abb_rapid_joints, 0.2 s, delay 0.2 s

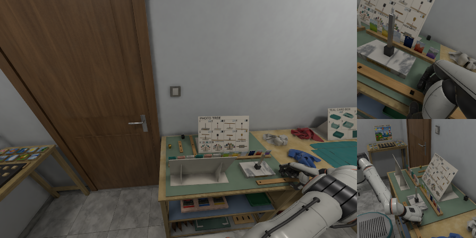R joints 72 64 52 17 84 -108, 412 -603 7, -1 26 -97, 100 0 -1, 23, tips 24 35 155, 24 98 156, 9 62 106, -14 57 94, -30 55 85. Torso joints 527. Base. Camera 30 145 775, 84 -8 -53, -9 -100 0
MoveAbsJ [72.3,63.9,51.7,17.4,84.5,-108.0], vmax, fine, tool0;
g_MoveTo 23.0;
Set_thumb [24.0,35.5,154.5];
Set_index [23.9,97.5,156.2];
Set_middle [9.0,62.1,105.7];
Set_ring [-13.8,57.3,94.0];
Set_little [-30.5,55.4,85.2];
Set_torso [526.6];
Set_base [0.0,0.0,0.0];

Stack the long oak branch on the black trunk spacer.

MoveAbsJ [72.2,63.9,51.6,17.3,84.5,-107.9], vmax, fine, tool0;
g_MoveTo 14.9;
Set_thumb [24.0,41.5,154.6];
Set_index [23.9,92.3,156.1];
Set_middle [9.0,62.2,105.2];
Set_ring [-13.9,57.5,93.3];
Set_little [-30.5,55.5,84.6];
Set_base [0.0,0.2,0.0];
